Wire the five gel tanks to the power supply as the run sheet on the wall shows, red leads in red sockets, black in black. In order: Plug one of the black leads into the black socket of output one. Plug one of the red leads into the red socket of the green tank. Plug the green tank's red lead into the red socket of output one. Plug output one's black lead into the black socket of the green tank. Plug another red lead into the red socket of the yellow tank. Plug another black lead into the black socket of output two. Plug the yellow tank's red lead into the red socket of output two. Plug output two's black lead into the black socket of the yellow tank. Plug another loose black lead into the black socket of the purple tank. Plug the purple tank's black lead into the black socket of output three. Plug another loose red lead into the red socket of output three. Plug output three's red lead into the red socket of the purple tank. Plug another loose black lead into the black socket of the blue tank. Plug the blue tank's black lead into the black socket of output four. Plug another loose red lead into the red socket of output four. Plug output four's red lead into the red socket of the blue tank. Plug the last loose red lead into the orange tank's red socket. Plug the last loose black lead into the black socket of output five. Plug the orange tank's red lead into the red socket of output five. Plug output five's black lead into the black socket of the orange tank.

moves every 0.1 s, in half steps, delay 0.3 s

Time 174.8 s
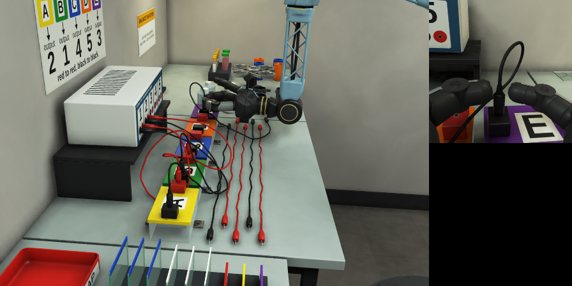C523 R494612595402496520520500598016t500479658i530625657m500518660r470625657e573499581

R578466503513496482500
R602456506521488473500
R610452511529476464500e540388468
R607456516533464457500e543382456
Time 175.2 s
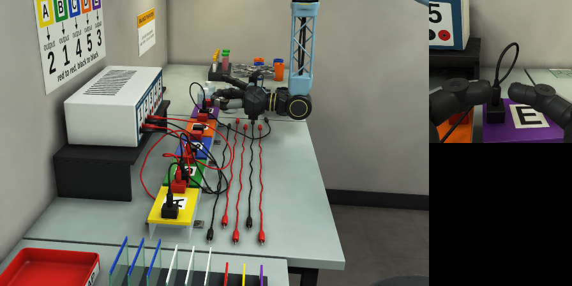C523 R503609595402501520520496598015t500480658i530625657m500518660r470625657e574494580

R591462520534456455500
R574466521534454455500
R553472525533456457500
R531474526532462459500
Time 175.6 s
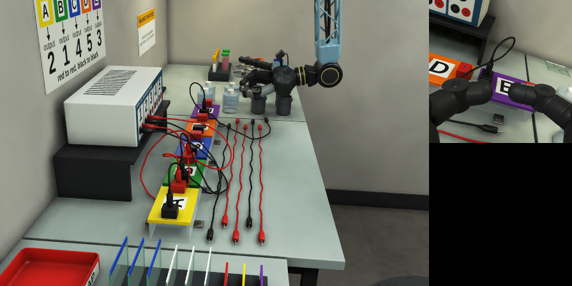C523 R526600597403525503496472596015t500480658i530625657m500518660r470625657e582472574

R511478525532470459500
R496480526532478459500e505448419
R492484525535484458500
R495488523538486457500
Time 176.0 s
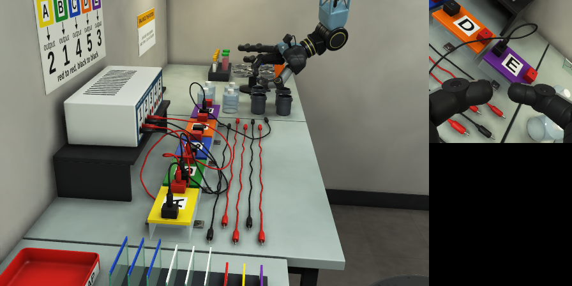C523 R536595601417554485458458581015t500480658i530625657m500518660r470625657e590454564

R508494521541482455500
R520504521543476451500
R533520520544466450500
R542536519542458446500e448530424
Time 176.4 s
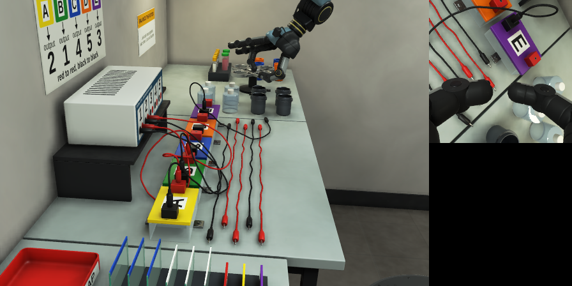C523 R537593607443582494432457559015t500480658i530625657m500518660r470625657e590443543

R541564518534456448500
R534594513525460454500
R522604511513470466500
R510594506506482478500
